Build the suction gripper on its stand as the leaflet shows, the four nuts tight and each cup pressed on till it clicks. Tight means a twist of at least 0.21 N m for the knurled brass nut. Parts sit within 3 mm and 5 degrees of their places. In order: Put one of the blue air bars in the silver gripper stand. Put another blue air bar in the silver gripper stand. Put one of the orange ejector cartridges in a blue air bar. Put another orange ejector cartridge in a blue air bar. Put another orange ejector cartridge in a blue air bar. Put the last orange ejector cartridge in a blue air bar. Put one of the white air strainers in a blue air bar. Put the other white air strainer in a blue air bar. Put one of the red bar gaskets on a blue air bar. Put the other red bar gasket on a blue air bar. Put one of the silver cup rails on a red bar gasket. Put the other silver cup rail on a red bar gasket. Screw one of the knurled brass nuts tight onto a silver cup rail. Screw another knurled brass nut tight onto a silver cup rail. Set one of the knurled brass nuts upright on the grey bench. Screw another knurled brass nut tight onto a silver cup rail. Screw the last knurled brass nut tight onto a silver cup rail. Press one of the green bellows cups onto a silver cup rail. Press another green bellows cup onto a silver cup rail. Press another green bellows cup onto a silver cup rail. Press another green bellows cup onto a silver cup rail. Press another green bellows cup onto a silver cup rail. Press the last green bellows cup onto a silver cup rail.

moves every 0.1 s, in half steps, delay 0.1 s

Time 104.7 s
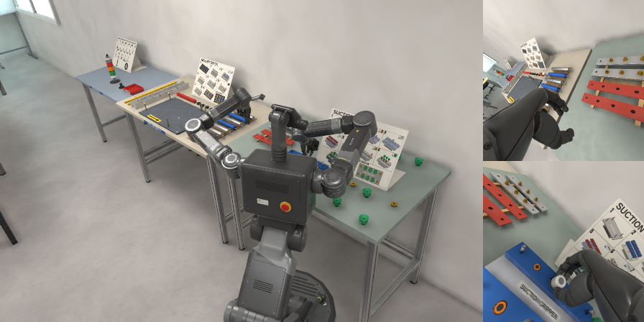C533 R560778672500600501563499578019t516527625i525562626m506561626r490543556l478542551e616713623 L485754738501600500508500400034t515477624i523429625m506429625r490460566l478461560e422728674

R501504498
R501504498
R501502498
R501502498
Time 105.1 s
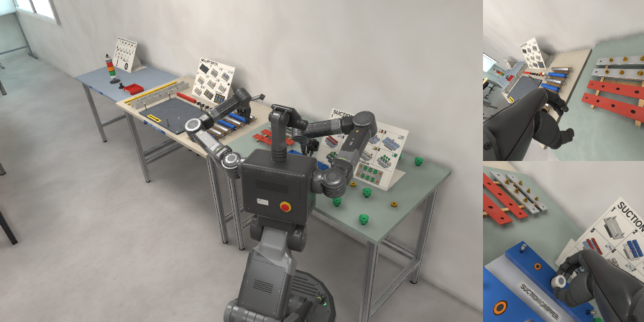C533 R560779673500600501563499578019t516527625i525562626m506561626r490543556l478542551e616714623 L485755738501600500508500400034t515477624i523429625m506429625r490460566l478461560e422728674

R501504498
R501506498
R501508496
R501506496
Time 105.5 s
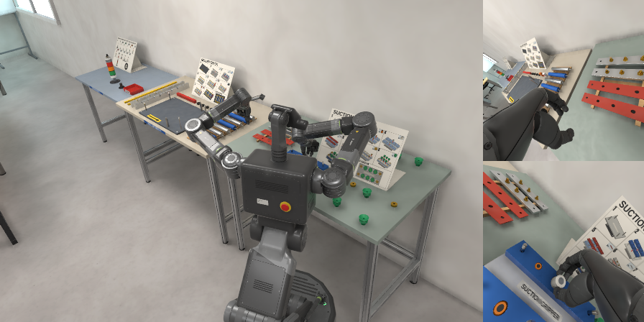C533 R560780673500600501563499578019t516527625i525562626m506561626r490543556l478542551e616715624 L485755738501600500508500400034t515477624i523429625m506429625r490460566l478461560e422728674

hold
Rt500510498i498492497
hold
Rt500508498i498493498
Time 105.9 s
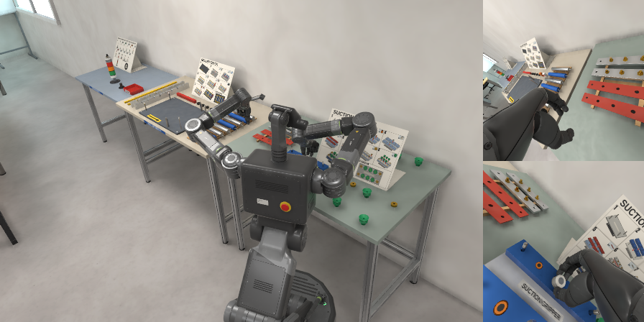C533 R560781673500600501563499578019t516528625i525562626m506561626r490543556l478542551e616715624 L485755738501600500508500400034t515477624i523429625m506429625r490460566l478461560e422728674

R501496498t500503499i499497499m500499499
R501494498t501500500i500500501m500501500
R501492498t500499500i500501500
R501490498t500498500i500502500m500502500
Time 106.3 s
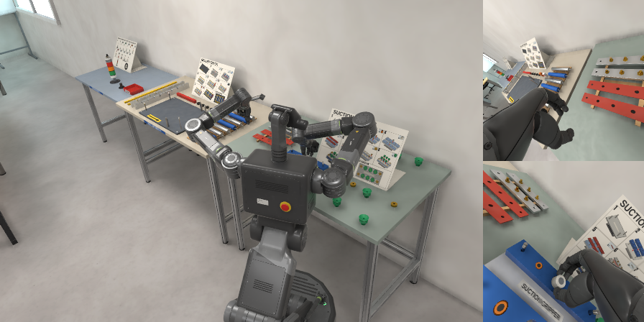C533 R560780673500600501563499578021t516526625i525563627m506562626r490543556l478542551e616715624 L485755738501600500508500400034t515477624i523429625m506429625r490460566l478461560e422728674

R501484498t500498500i500502499m500503500
R501478498t500496500i500505500m500505500r500500501
R511464493500500500500t500492500i500511500m500511500r500499502l500500503
R524448488t499490500i499512500m500513500r500498506l501498505
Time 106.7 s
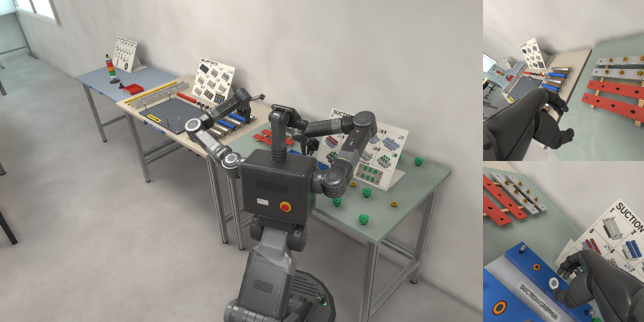C533 R560777672500600501563499578028t516523625i525567626m506566626r490543556l478542551e616714623 L485754738501600500508500400034t515477624i523429625m506429625r490460566l478461560e422728674

R550432476500506500500t499494499r500499504l500499503e535462450
R576426463500512500500i499503499r500497504l501498505
R594424455500516500500r500498504
R601424451498518500500
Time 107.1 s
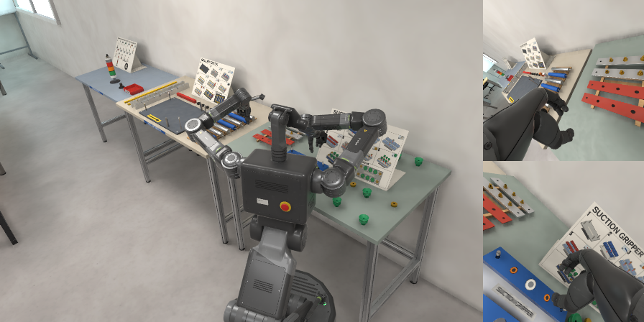C533 R572763667500600501567499574046t515516624i524577626m506577626r490540562l478540557e623707613 L485754738501600500508500400034t515477624i523429625m506429625r490460566l478461560e422727674

R604424455498520500500l500500502
R607424458500524498500r500501501e545486411
R611428465500524498500r500501501e536490417
R613432475498524499500r500501501e524482420
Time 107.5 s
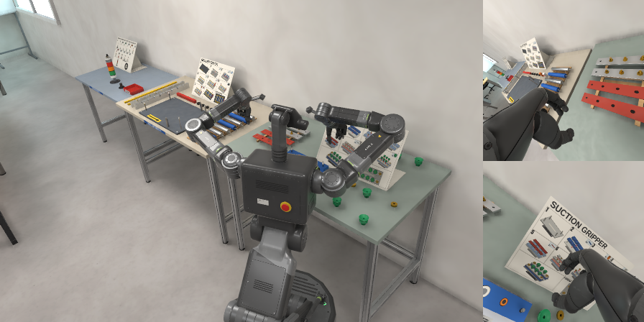C533 R593748659500600501577499563046t515516624i523577625m506577626r490540565l478539560e635704595 L486755738501600500508500400034t515477624i523429625m506429625r490460566l479461560e422728674

R621436490498526500500e516482430
R622440502500526500500
R624444510500526498500
R625446513500524498500
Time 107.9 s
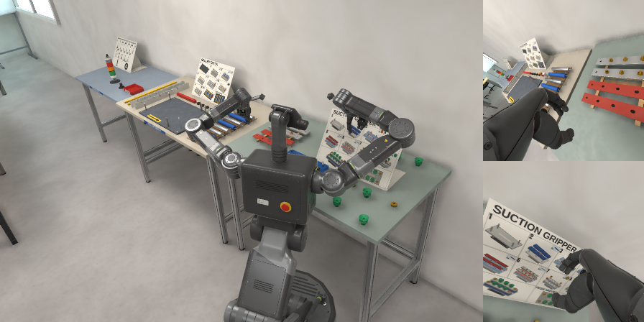C533 R618735657499600500587501549046t515516624i523577625m506577626r490540566l478539560e640702581 L485754738501600500508500400034t515477624i523429625m506429625r490460566l478461560e421728674

R626448513500524498500
R625446513501524498500e495492503
R621448514501522498500e488484511
R619448515501520498500
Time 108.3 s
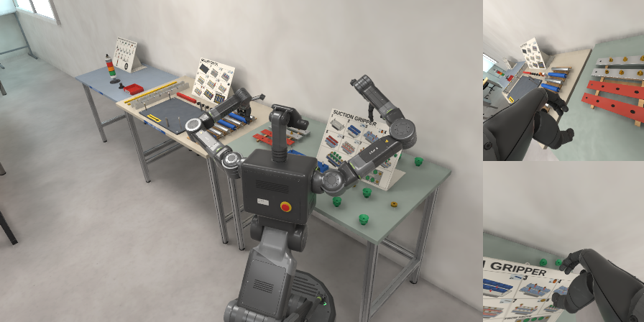C533 R644725660499600500594501533046t515516624i523577625m506577626r490540566l478539560e640702579 L486755738501600500508500400034t515477624i523429625m506429625r490460566l478461560e421728674

R610456515501516498500
R595468512500514498500
R568490510500510498500
R543510506501506498500
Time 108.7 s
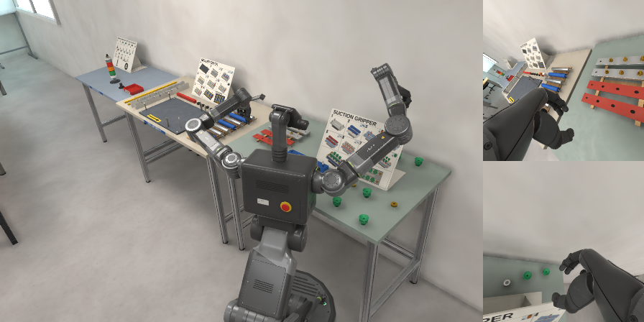C533 R666717663499600499598501522046t515516624i523577625m506578626r490540566l478539560e637700584 L486754738501600500508500400034t515477624i523429625m506429625r490460566l478461560e421728674

R519514502
R506506499501502498500
hold
hold
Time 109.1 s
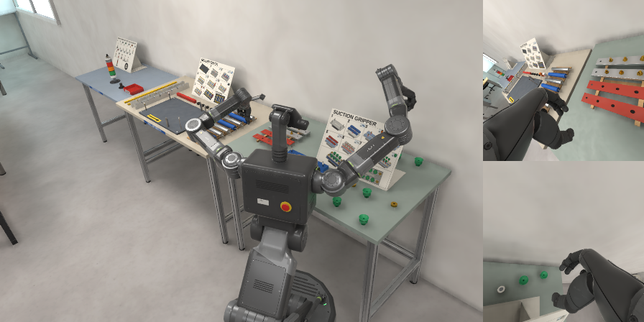C533 R670719664500600500598500520046t515516624i523577625m506578626r490540566l478539560e638702586 L486754738501600500508500400034t515477624i523429625m506429625r490460566l478461560e421728674

hold
hold
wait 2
R498498499
hold
